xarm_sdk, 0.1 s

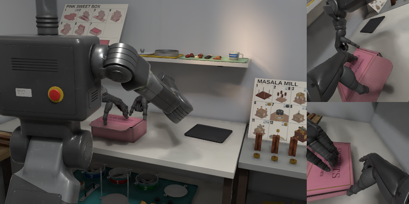R 501 -171 76, -33 21 -92, 64 77 -5, 71, tips 16 -12 123, 15 106 124, 6 44 74, -10 40 66, -21 39 60. L 378 -99 94, 8 -8 -99, -73 67 -11, 96, tips 17 11 122, 21 -101 126, 4 -106 125, -12 -107 122, -28 -104 102. Base. Camera -905 -477 536, 95 15 -26, 16 -99 2
right.set_servo_cartesian([501.2, -171.2, 76.2, -176.8, -22.6, 139.0])
right.set_gripper_position(633)
right.move_thumb(16.3, -11.9, 123.2)
right.move_index(15.1, 105.5, 123.7)
right.move_middle(6.2, 43.6, 74.0)
right.move_ring(-10.1, 40.0, 66.1)
right.move_little(-21.1, 39.4, 59.7)
left.set_servo_cartesian([378.2, -99.0, 93.9, -173.5, 0.1, -132.8])
left.set_gripper_position(850)
left.move_thumb(17.0, 10.5, 122.3)
left.move_index(20.6, -101.5, 125.5)
left.move_middle(3.7, -105.9, 125.1)
left.move_ring(-12.2, -107.1, 121.8)
left.move_little(-28.1, -104.5, 102.1)
base.move(0.0, 0.0, 0.0)

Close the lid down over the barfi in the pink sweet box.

right.set_servo_cartesian([493.9, -165.7, 67.8, -175.9, -17.0, 147.2])
right.set_gripper_position(505)
right.move_thumb(6.8, -5.0, 124.1)
right.move_index(15.2, 106.1, 123.4)
right.move_middle(6.2, 43.6, 73.3)
right.move_ring(-10.2, 39.8, 65.2)
right.move_little(-21.6, 39.1, 59.0)
left.set_servo_cartesian([375.2, -95.0, 77.4, -165.0, -0.1, -132.6])
left.move_thumb(17.3, 7.2, 123.3)
left.move_index(20.9, -105.0, 124.4)
left.move_middle(3.7, -106.0, 125.1)
left.move_ring(-12.1, -106.6, 121.6)
left.move_little(-28.1, -103.6, 102.4)
base.move(0.2, 0.0, 0.0)
